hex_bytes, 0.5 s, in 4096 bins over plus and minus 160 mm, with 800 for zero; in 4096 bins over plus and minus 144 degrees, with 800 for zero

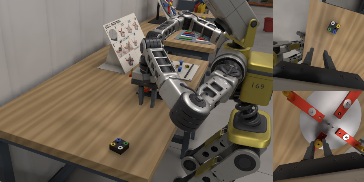R 96 572 1246, 0 100 0, 91 0 42, 26. L 62 498 890, 0 100 0, -93 0 37, 33. Base. Camera 662, 2 45 89, 100 -5 0

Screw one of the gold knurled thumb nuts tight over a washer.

8017FD8027FC7FBB56FFF800800800800800800B3D800800800
